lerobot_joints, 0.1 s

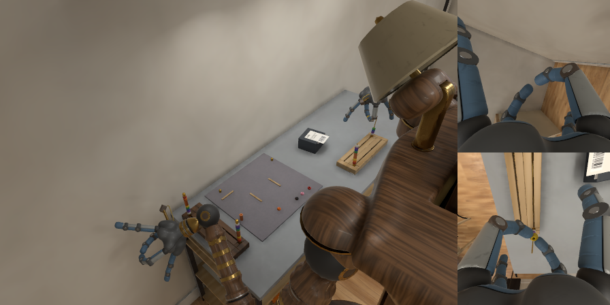R joints 98 83 -88 91 84 -92 40, 469 -775 1043, 0 1 -100, 68 -73 -1, 12, tips 0 -15 162, 116 0 177, 0 16 162, -116 0 177. L joints 68 22 -74 123 -43 -97 127, 646 508 1066, 43 83 -36, 79 -54 -28, 12, tips 0 16 163, 144 0 159, 0 -16 163, -143 0 160. Torso joints 392. Base. Camera -98 653 2023, 60 -49 -63, -69 -72 -10
{"right_j1.pos": 97.7, "right_j2.pos": 83.4, "right_j3.pos": -88.1, "right_j4.pos": 91.2, "right_j5.pos": 84.0, "right_j6.pos": -92.1, "right_j7.pos": 40.2, "right_grip.pos": 6, "right_thumb_x.pos": 0.0, "right_thumb_y.pos": -15.3, "right_thumb_z.pos": 161.9, "right_index_x.pos": 116.0, "right_index_y.pos": 0.3, "right_index_z.pos": 177.1, "right_middle_x.pos": 0.1, "right_middle_y.pos": 16.2, "right_middle_z.pos": 161.6, "right_ring_x.pos": -115.6, "right_ring_y.pos": 0.0, "right_ring_z.pos": 176.8, "left_j1.pos": 68.1, "left_j2.pos": 21.7, "left_j3.pos": -74.5, "left_j4.pos": 122.7, "left_j5.pos": -43.0, "left_j6.pos": -97.4, "left_j7.pos": 126.9, "left_grip.pos": 6, "left_thumb_x.pos": 0.0, "left_thumb_y.pos": 16.0, "left_thumb_z.pos": 162.6, "left_index_x.pos": 144.0, "left_index_y.pos": 0.2, "left_index_z.pos": 159.5, "left_middle_x.pos": 0.2, "left_middle_y.pos": -15.6, "left_middle_z.pos": 162.6, "left_ring_x.pos": -143.1, "left_ring_y.pos": 0.0, "left_ring_z.pos": 160.2, "t1.pos": 391.8, "forward.pos": 0.0, "left.pos": 0.0, "turn_left.pos": 0.0}

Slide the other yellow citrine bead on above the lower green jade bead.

{"right_j1.pos": 96.5, "right_j2.pos": 83.9, "right_j3.pos": -88.0, "right_j4.pos": 83.5, "right_j5.pos": 83.4, "right_j6.pos": -91.1, "right_j7.pos": 33.4, "right_grip.pos": 0, "right_thumb_x.pos": 0.0, "right_thumb_y.pos": -11.1, "right_thumb_z.pos": 159.1, "right_index_x.pos": 115.6, "right_index_y.pos": 0.3, "right_index_z.pos": 177.2, "right_middle_x.pos": 0.3, "right_middle_y.pos": 10.0, "right_middle_z.pos": 157.7, "right_ring_x.pos": -115.2, "right_ring_y.pos": 0.0, "right_ring_z.pos": 177.0, "left_j1.pos": 68.1, "left_j2.pos": 21.7, "left_j3.pos": -74.5, "left_j4.pos": 122.7, "left_j5.pos": -43.0, "left_j6.pos": -97.3, "left_j7.pos": 126.9, "left_grip.pos": 6, "left_thumb_x.pos": 0.0, "left_thumb_y.pos": 16.1, "left_thumb_z.pos": 162.6, "left_index_x.pos": 146.3, "left_index_y.pos": 0.2, "left_index_z.pos": 157.3, "left_middle_x.pos": 0.2, "left_middle_y.pos": -15.3, "left_middle_z.pos": 162.0, "left_ring_x.pos": -146.9, "left_ring_y.pos": 0.0, "left_ring_z.pos": 156.5, "t1.pos": 392.0, "forward.pos": 0.0, "left.pos": 0.0, "turn_left.pos": 0.0}
